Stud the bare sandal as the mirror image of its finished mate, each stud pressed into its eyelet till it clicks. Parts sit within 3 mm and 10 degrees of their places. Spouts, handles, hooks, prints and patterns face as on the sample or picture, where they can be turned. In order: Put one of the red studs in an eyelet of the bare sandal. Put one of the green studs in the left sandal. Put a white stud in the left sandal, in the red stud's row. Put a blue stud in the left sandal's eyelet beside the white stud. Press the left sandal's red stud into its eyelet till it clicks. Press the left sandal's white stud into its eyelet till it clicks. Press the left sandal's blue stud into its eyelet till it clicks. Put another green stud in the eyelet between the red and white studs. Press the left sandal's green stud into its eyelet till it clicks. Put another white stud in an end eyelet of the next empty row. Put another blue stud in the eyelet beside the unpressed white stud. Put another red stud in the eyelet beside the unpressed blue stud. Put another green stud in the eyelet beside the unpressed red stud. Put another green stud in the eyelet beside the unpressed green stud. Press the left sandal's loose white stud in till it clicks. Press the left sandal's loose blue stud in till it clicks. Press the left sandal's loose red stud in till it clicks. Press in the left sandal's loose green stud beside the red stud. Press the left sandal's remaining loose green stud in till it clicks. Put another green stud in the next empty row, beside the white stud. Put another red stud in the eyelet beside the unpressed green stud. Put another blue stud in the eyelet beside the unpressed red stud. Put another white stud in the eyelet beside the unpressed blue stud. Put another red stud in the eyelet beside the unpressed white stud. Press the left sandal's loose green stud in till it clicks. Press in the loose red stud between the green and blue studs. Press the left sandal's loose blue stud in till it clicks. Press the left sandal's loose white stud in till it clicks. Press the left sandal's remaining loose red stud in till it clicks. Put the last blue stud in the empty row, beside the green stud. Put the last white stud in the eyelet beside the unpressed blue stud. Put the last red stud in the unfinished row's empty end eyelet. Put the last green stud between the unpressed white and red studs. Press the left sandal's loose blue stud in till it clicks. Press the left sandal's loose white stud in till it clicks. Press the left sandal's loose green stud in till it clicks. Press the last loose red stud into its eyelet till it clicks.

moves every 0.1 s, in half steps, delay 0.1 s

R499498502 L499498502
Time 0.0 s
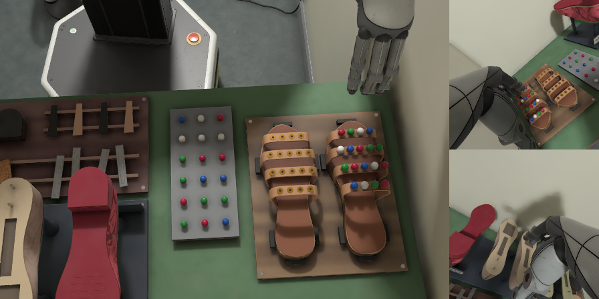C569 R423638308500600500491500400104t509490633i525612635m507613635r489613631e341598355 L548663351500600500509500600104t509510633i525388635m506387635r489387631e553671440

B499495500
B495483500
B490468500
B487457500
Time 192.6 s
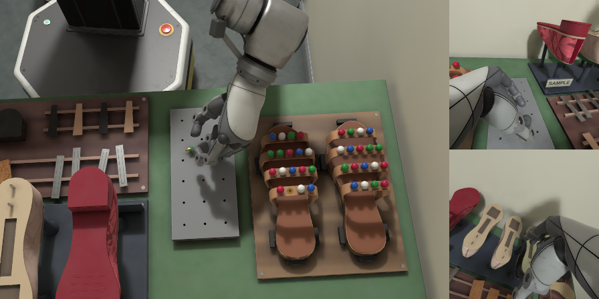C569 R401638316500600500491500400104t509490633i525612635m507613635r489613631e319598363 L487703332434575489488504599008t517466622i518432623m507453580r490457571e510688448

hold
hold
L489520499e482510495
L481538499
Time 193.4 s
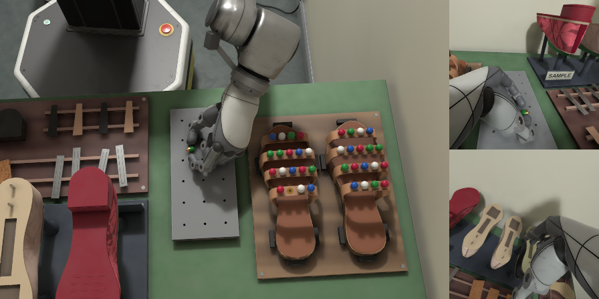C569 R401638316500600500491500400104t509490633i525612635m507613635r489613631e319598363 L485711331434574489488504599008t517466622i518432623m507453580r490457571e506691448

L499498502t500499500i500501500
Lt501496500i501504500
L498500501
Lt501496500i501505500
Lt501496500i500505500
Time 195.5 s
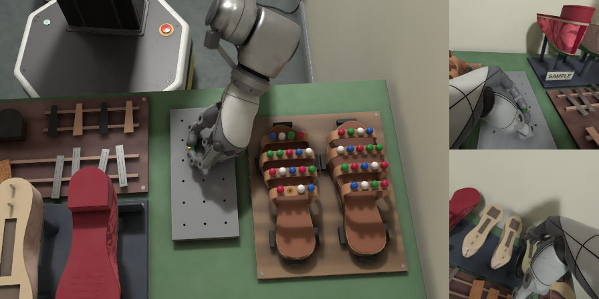C569 R401638316500600500491500400104t509490633i525612635m507613635r489613631e319598363 L485710331434574489488504599000t518461622i519438624m507453574r489455566e507690448

L499476502
L499482502
hold
hold
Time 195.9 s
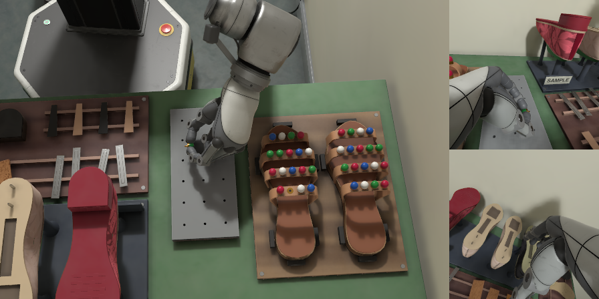C569 R401638316500600500491500400104t509490633i525612635m507613635r489613631e319598363 L485706331434575489488504599000t518461622i519438624m507453574r489455566e508690448

hold
L498496501499502490500
L498492501498504480500
L498490499498504471500
L498490499498504465500
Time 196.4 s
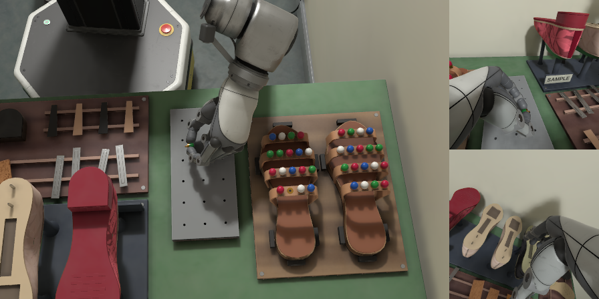C569 R401638316500600500491500400104t509490633i525612635m507613635r489613631e319598363 L485706331440579489489505599000t518461622i519438624m507453574r489455566e509689447

L498490499497506461500
L498490499497506461500
L498490499498506463500
L496492499498506463500
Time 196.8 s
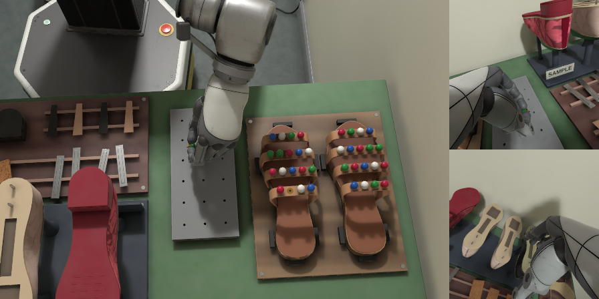C569 R401638316500600500491500400104t509490633i525612635m507613635r489613631e319598363 L486705330463592490495509599000t518461622i519438624m507453574r489455566e510688445

L496494499497506461500
L496494499497506461500
L498494499497506461500
L498496499497506461500
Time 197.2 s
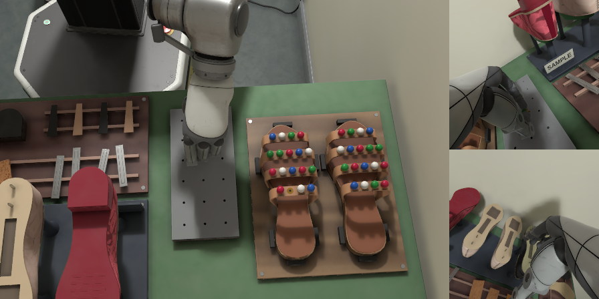C569 R401638316500600500491500400104t509490633i525612635m507613635r489613631e319598363 L487704330489599489502511599000t518461622i519438624m507453574r489455566e511687441

L496496499498506463500
L496498499500506463500
L498500499499506461500
L498500499497506461500
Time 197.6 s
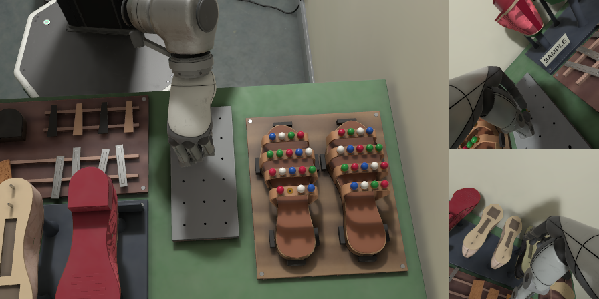C569 R401638316500600500491500400104t509490633i525612635m507613635r489613631e319598363 L487704329517598488510511599000t518461622i519438624m507453574r489455566e512686437

L496500501497506461500t499498500i500503499
L496502501498504463500
L498502499498504463500
L498504499497506461500t500497499i501503498
